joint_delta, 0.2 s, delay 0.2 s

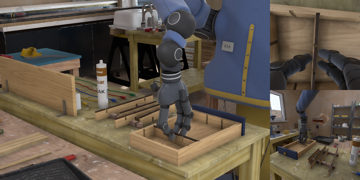R joints 123 -4 -128 86 -51 41 2, 760 170 47, -10 0 -99, -99 2 10, 13, tips 0 -19 176, 15 17 178, -15 17 178. Torso joints 451. Camera 1707 989 550, -66 -70 -28, -72 69 -2

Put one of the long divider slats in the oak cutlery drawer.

R536565516565484496566501t500500500i500500500m500499500
